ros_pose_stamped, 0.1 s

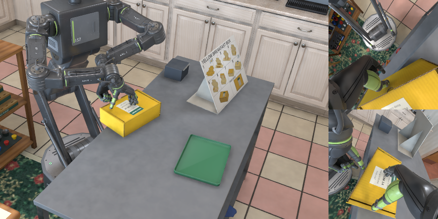R 436 -44 933, -7 -12 -99, 3 99 -12, 96, tips 15 -12 123, 21 106 124, 5 99 127, -12 106 121, -28 105 102. L 331 -1 865, 72 7 -69, 69 6 72, 11, tips 14 -27 125, 15 -64 125, 7 -43 74, -10 -40 66, -21 -39 59. Base. Camera 1546 -975 1946, -54 61 -58, 70 71 8
right_pose: {position: {x: 0.4360, y: -0.0436, z: 0.9330}, orientation: {x: -0.016, y: -0.997, z: 0.060, w: 0.035}}
right_gripper: {position: 0.0960}
right_thumb: {thumb_x: 0.0150, thumb_y: -0.0119, thumb_z: 0.1231}
right_index: {index_x: 0.0215, index_y: 0.1058, index_z: 0.1238}
right_middle: {middle_x: 0.0054, middle_y: 0.0991, middle_z: 0.1273}
right_ring: {ring_x: -0.0123, ring_y: 0.1065, ring_z: 0.1214}
right_little: {little_x: -0.0284, little_y: 0.1046, little_z: 0.1021}
left_pose: {position: {x: 0.3314, y: -0.0013, z: 0.8649}, orientation: {x: 0.618, y: 0.680, z: 0.294, w: 0.263}}
left_gripper: {position: 0.0114}
left_thumb: {thumb_x: 0.0143, thumb_y: -0.0271, thumb_z: 0.1252}
left_index: {index_x: 0.0151, index_y: -0.0638, index_z: 0.1252}
left_middle: {middle_x: 0.0066, middle_y: -0.0432, middle_z: 0.0740}
left_ring: {ring_x: -0.0099, ring_y: -0.0399, ring_z: 0.0661}
left_little: {little_x: -0.0212, little_y: -0.0391, little_z: 0.0593}
base: {forward: 0.0000, left: 0.0000, turn_left: 0.000}

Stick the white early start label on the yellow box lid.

right_pose: {position: {x: 0.4599, y: -0.0299, z: 0.9288}, orientation: {x: -0.048, y: -0.994, z: 0.086, w: 0.038}}
right_thumb: {thumb_x: 0.0151, thumb_y: -0.0119, thumb_z: 0.1234}
right_index: {index_x: 0.0209, index_y: 0.1066, index_z: 0.1242}
right_middle: {middle_x: 0.0044, middle_y: 0.1061, middle_z: 0.1253}
right_ring: {ring_x: -0.0126, ring_y: 0.1068, ring_z: 0.1221}
right_little: {little_x: -0.0282, little_y: 0.1044, little_z: 0.1019}
left_pose: {position: {x: 0.3315, y: -0.0005, z: 0.8651}, orientation: {x: 0.618, y: 0.680, z: 0.294, w: 0.264}}
left_gripper: {position: 0.0150}
left_thumb: {thumb_x: 0.0135, thumb_y: -0.0230, thumb_z: 0.1260}
left_index: {index_x: 0.0150, index_y: -0.0640, index_z: 0.1248}
left_middle: {middle_x: 0.0065, middle_y: -0.0434, middle_z: 0.0735}
left_ring: {ring_x: -0.0099, ring_y: -0.0399, ring_z: 0.0657}
left_little: {little_x: -0.0210, little_y: -0.0391, little_z: 0.0593}
base: {forward: 0.0001, left: 0.0000, turn_left: 0.000}
